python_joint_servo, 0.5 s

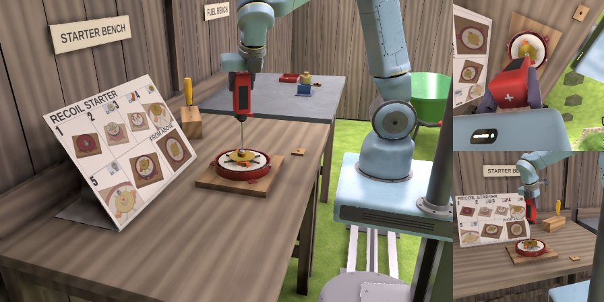R joints -6 10 32 106 -49 82 -97, 434 181 1113, 17 -26 -95, -85 -53 -1, 42. Torso joints 488. Base. Camera 143 1108 1351, 33 -85 -41, -94 -35 -3
arm.servo_j([-0.108, 0.180, 0.566, 1.842, -0.854, 1.434, -1.697])
arm.gripper.move(0.042)
torso.move(0.488)
base.move(0.000, 0.000, 0.000)

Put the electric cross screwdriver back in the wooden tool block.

arm.servo_j([-0.052, 0.190, 0.524, 1.710, -0.880, 1.539, -1.876])
arm.gripper.move(0.032)
